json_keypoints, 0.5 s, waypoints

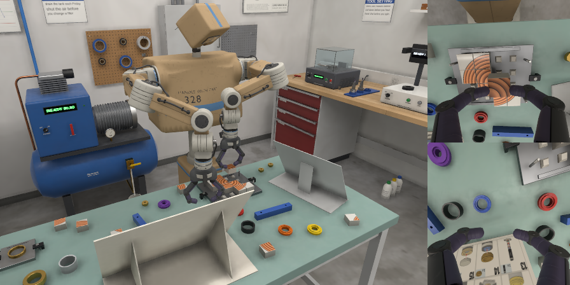R 455 -193 96, 0 0 -100, 31 95 0, 47, tips 0 -32 130, 0 31 131. L 281 17 97, 0 0 -100, -1 100 0, 31, tips 0 25 130, 0 -23 131. Base. Camera 1251 -569 728, -81 42 -41, 47 88 -1
{"right": {"points": [454.9, -192.4, 216.2, 444.4, -224.6, 96.3, 465.0, -161.2, 96.1], "thumb": [0.0, -32.1, 129.7], "index": [0.0, 31.2, 131.1]}, "left": {"points": [281.5, 17.3, 217.1, 281.2, 43.0, 97.2, 281.7, -8.2, 97.1], "thumb": [0.0, 25.2, 130.4], "index": [0.0, -22.6, 131.0]}, "base": [0.0, 0.0, 0.000]}

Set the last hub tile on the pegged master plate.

{"right": {"points": [454.7, -192.2, 216.6, 444.2, -224.5, 96.7, 464.9, -160.7, 96.5], "thumb": [0.0, -31.9, 129.6], "index": [0.0, 31.3, 131.0]}, "left": {"points": [280.2, 18.6, 203.0, 279.9, 37.2, 83.1, 280.3, 0.6, 83.0], "thumb": [0.0, 17.7, 127.4], "index": [0.0, -11.5, 126.2]}, "base": [0.0, 0.1, 0.000]}
